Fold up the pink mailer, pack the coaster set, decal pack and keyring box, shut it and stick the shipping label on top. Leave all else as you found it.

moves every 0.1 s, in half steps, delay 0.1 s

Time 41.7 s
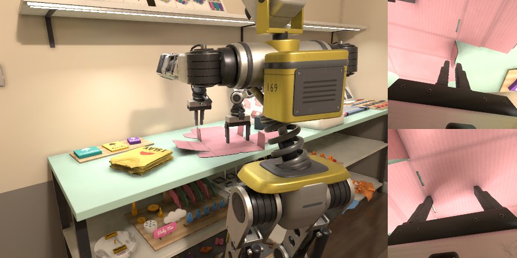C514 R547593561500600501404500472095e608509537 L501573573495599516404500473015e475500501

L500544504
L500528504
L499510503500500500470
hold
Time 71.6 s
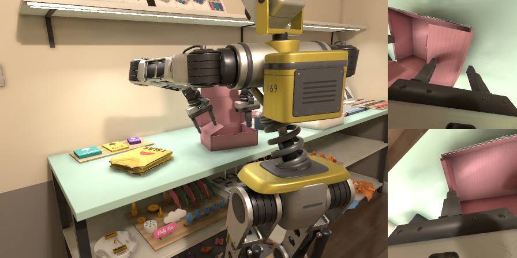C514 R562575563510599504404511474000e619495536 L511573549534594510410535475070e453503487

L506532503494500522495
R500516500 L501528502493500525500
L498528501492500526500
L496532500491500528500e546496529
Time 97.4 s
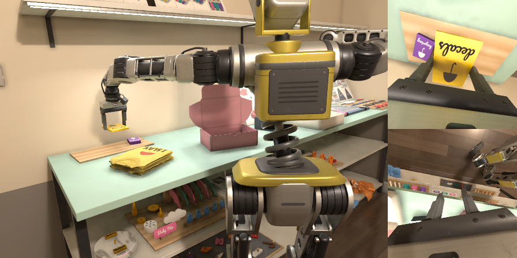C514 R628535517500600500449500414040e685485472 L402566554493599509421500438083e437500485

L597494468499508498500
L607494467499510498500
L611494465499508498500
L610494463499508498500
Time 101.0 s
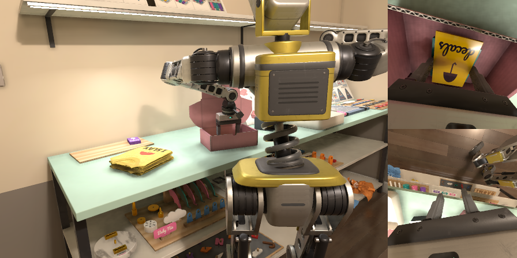C514 R628535517500600500449500414040e685485472 L535588557497599510404500473085e475506524

hold
L501490497
L503448489
L504406482
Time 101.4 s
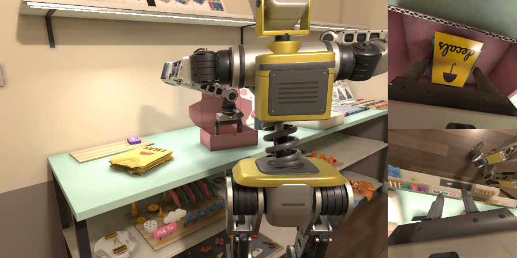C514 R628535517500600500449500414040e685485472 L535588557497599510404500473101e475506524

L492396474
L474412471501498502500e459450477
L442442466e443466464
L413468460501498502500e416482442
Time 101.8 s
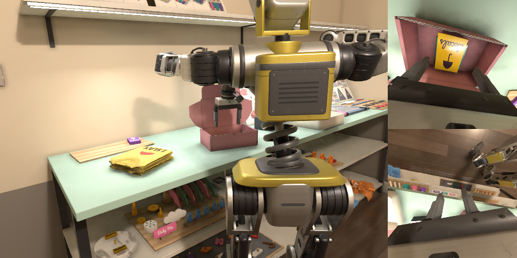C514 R628535517500600500449500414040e685485472 L533567552497599511404500472101e469496520

L395484456501496502500e410494427
L387492456501496502500e408502412
L387494456e413508400
L387494456501496502500e422516390
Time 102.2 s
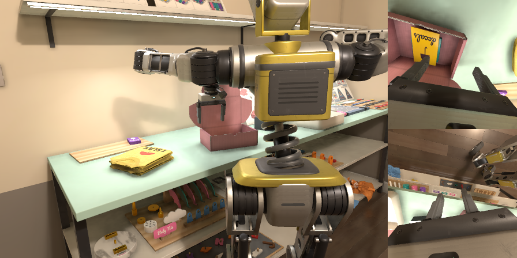C514 R628535517500600500449500414040e685485472 L511562542496599512405500470101e449494504

L387492456e433520382
L388492460501496502497e447522378
L391496482503496501497e466522395
L395498509501496502497
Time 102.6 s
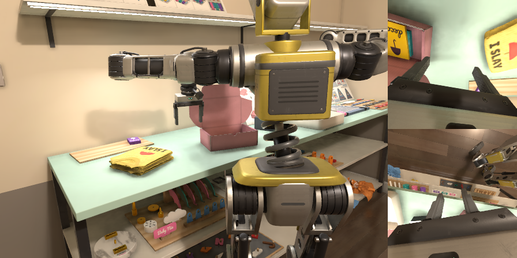C514 R628535517500600500449500414040e685485472 L486560533496599514405500468098e434498478

L398502539502496503500
L403506560502496503496
L403504569
L404504573503498501495
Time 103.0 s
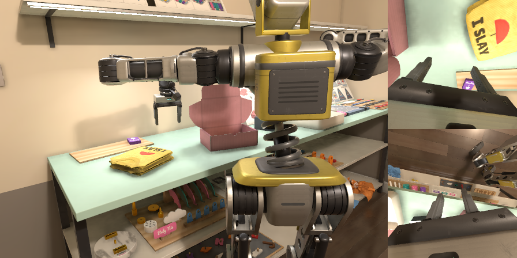C514 R628535517500600500449500414040e685485472 L463561540494599515406500465091e432500468

L402504574504496502500
L402504574504496502496
L405504575504496502500e516488553
Re499494498 L406506574504496502496e522486563
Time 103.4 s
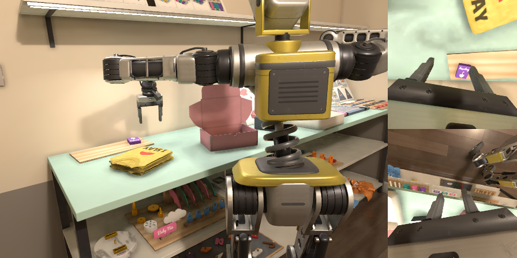C514 R628535517500600500449500414040e685485472 L441562555493598516407500463082e434500476

L412508571504496502500
L417510565
L442542547503498501500
L472578527
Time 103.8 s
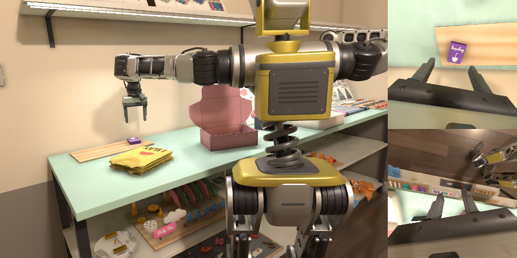C514 R628535517500600500449500414040e685484472 L421564570492598518408500461078e440498491

L491566512
L498526505
hold
L503500501
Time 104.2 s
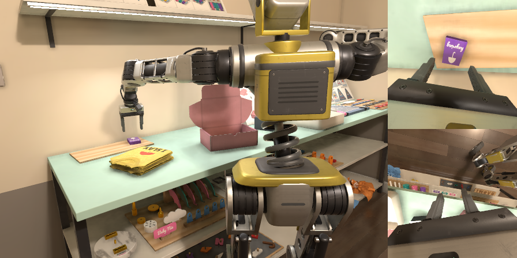C514 R628535517500600500449500414040e685484472 L417575574492598518408500460078e443504497

hold
L500504500
L501530502
L503564501
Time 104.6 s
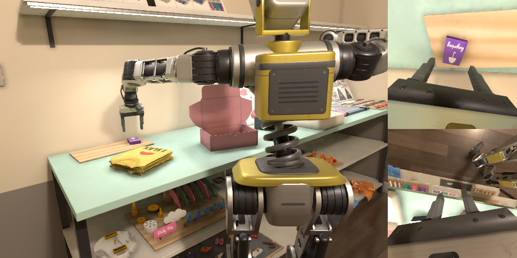C514 R628535517500600500449500414040e685484472 L417576574492598519408500460078e443504497

L502570499
L500556500
L500532500
L500512500
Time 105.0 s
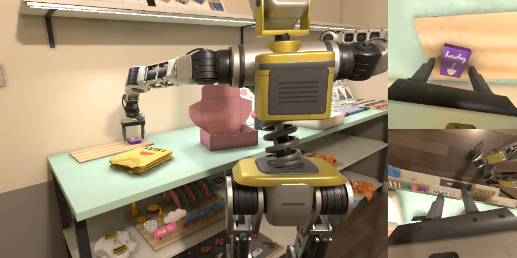C514 R628535517500600500449500414040e685484472 L417589574492598518408500460078e446510500

hold
hold
L500500500501500502495
hold
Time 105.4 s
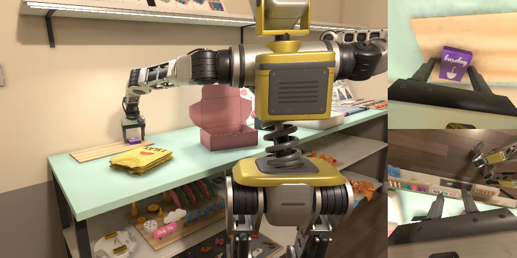C514 R628535517500600500449500414040e685484472 L417591574492598519408500460078e447511501

L500498500500500500495
hold
L501500502500500500495
hold
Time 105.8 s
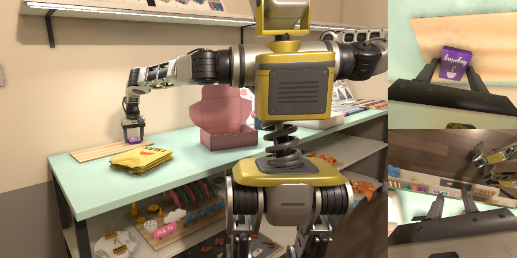C514 R628535517500600500449500414040e685484472 L417590574491598519408499460068e447511500

L500500500500498500495
hold
L500500500500500500495
hold
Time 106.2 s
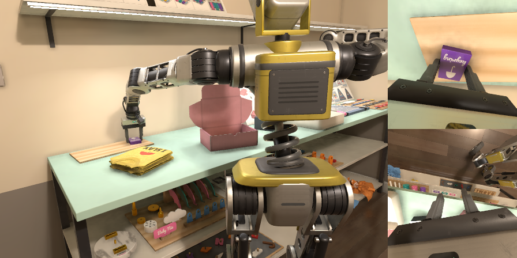C514 R628535517500600500449500414040e685484472 L417590574491598519409499459058e447511501

L500500500500500500495
hold
L500494500
L500474500500500500505
L499452498e487468489
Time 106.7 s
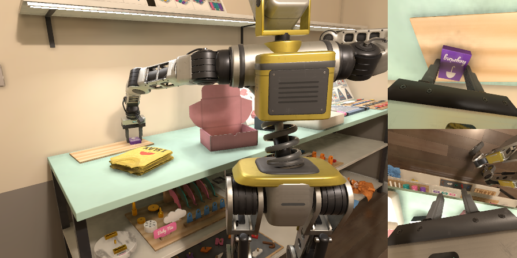C514 R628535517500600500449500414040e685484472 L417590574491598519409499460053e447511500

L499430498
L500430500
L500460500
hold
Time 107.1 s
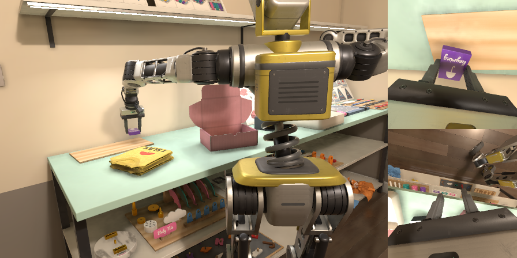C514 R628535517500600500449500414040e685484472 L417577574491598519409499460053e443504497

hold
hold
L507460496
L518428487
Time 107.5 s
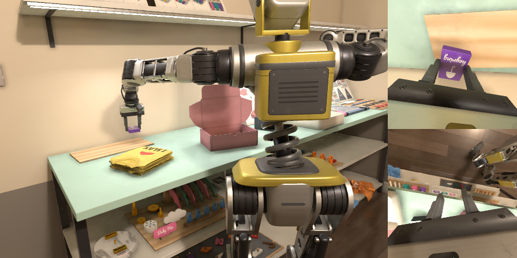C514 R628535517500600500449500414040e685484472 L417575574491598519409499460053e443503497

L543442466500502500500
L566474451499504498500
L578490442
L584494438499502498500
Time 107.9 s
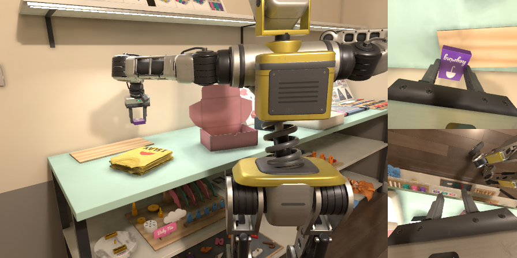C514 R628535517500600500449500414040e685484472 L428564566491598519408500461053e437499486

L590494435500504500500
L589494433
L589494433499504498500
L590494435
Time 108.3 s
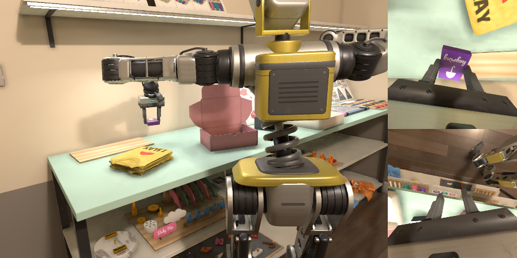C514 R628535517500600500449500414040e685484472 L448562551491598520407499463053e433500473

L589496433499502498500
L587496434499504498500
L589496442
L592496452497504499500
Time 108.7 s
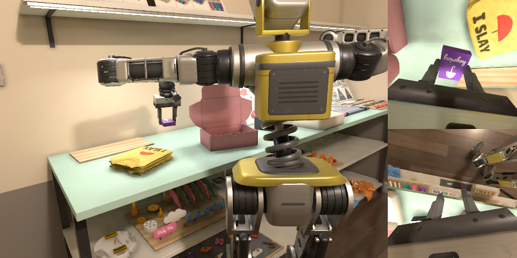C514 R628535517500600500449500414040e685484472 L467560537492598521406500465053e432501466

L596498475
Re500502500 L598502502499504498500e521476585
L601504523
L601500537500504500500
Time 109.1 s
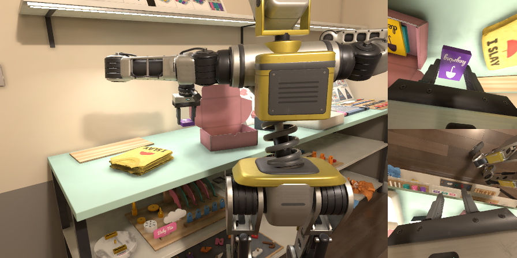C514 R628535517500600500449500414040e685484472 L488560534493598520405500468053e434499477

L602504538
L602504541500504500500
L602504538
L602502538501504497500e580488581
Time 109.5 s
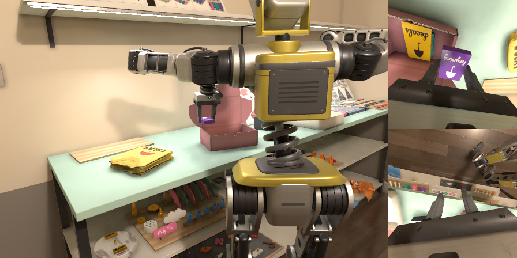C514 R628535517500600500449500414040e685484472 L511561543493598520405499470053e447494502

L601502539
L597504541502504499500
L569522537
L533540534
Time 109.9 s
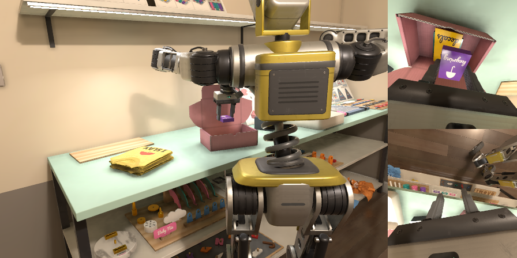C514 R628535517500600500449500414040e685484472 L533562551494598520404499473053e467492519

L508534523
hold
hold
L499500498
